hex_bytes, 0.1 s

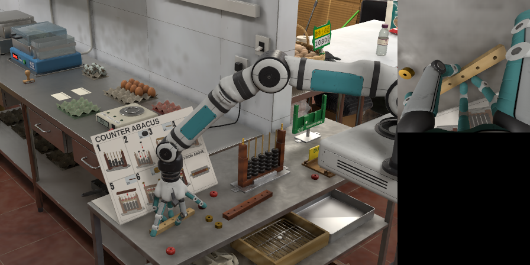R -91 970 1469, 0 100 0, -72 0 69, 33, tips 0 -24 146, 113 -36 129, 15 20 147, -14 20 147, -112 -36 129. Base. Camera 987, 0 41 91, 100 0 0

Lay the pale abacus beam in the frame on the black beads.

800800800800800800D838008258018008008007F17EC8018137E7802800800800800800800
